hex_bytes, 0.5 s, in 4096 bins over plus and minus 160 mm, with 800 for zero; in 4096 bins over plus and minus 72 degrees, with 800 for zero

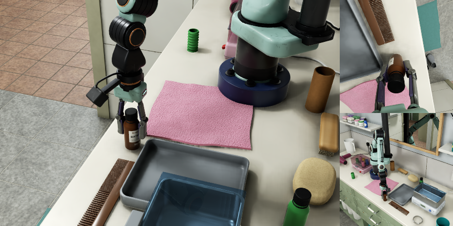R -64 483 613, 0 100 0, -94 0 35, 31. Camera 1378, 1 59 81, 100 -2 0

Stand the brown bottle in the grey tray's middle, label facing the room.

8037FF5F3800800800C53
